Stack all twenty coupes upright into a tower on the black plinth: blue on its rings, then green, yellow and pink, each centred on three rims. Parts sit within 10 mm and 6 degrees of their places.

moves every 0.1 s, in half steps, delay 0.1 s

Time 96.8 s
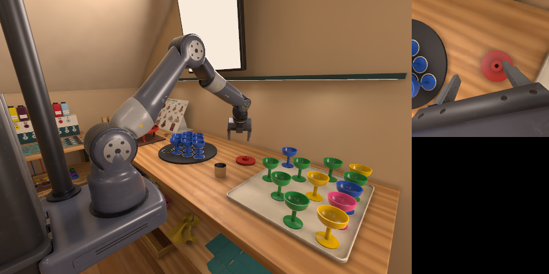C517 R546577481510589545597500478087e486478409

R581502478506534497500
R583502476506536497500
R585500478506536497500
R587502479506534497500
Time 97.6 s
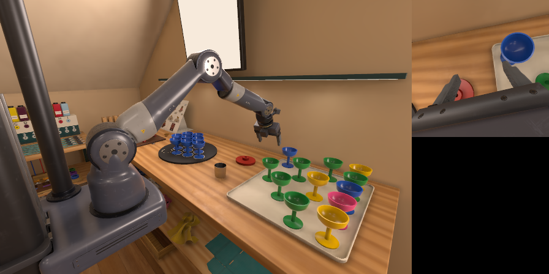C517 R583578472536584541575500434087e497488408

R599502474504528496500
R581502478502520496500
R554500483500512496500
R527498491500506496500
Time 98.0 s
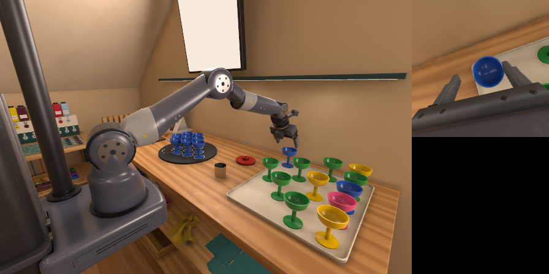C517 R603579467545582535562500421087e507503407

hold
hold
R498498500500500500500
R498498500
hold
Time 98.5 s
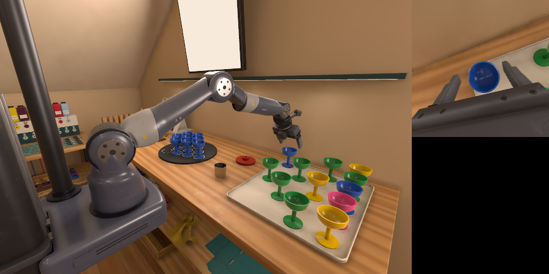C517 R605579467546582535561500421087e507504407

hold
hold
hold
R498498500
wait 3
R500514498
R500530496
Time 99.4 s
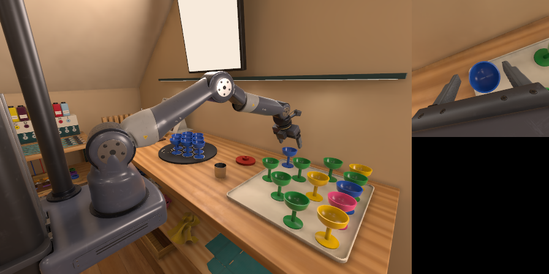C517 R605579467546582535561500421087e507504407

R500536496
R500532498500500500497
R500520498
R498510498
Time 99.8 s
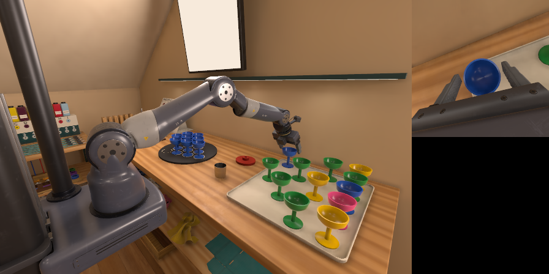C517 R605587467546582535561500421084e509508408

hold
hold
R498498500500500500481
hold
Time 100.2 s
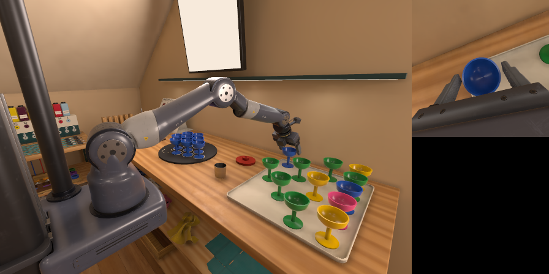C517 R605588467546582535561500421080e509508408

hold
R498500498
hold
R498500498500500500493
R498500498500500500504
